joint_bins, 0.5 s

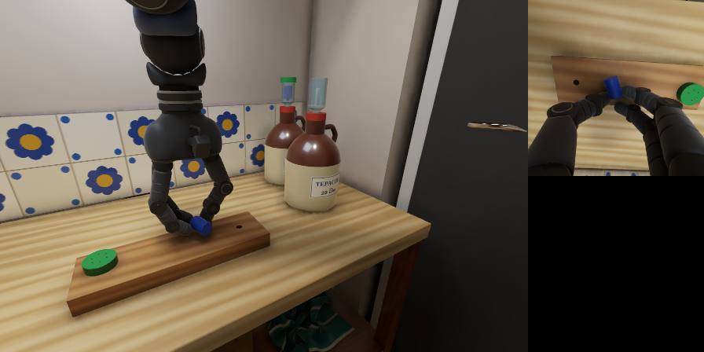R joints 143 -3 -92 105 -65 48 67, 422 286 61, 0 1 -100, -79 61 1, 11, tips 0 -20 176, 15 18 178, -15 8 177. Torso joints 242. Base. Head 23 21. Camera 139 36 277, 86 36 -36, 39 -92 0

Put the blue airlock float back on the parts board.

128 127 127 128 127 128 128 0 128 128 128 128 128 128 128 128 128 128 128 128 128 128 128
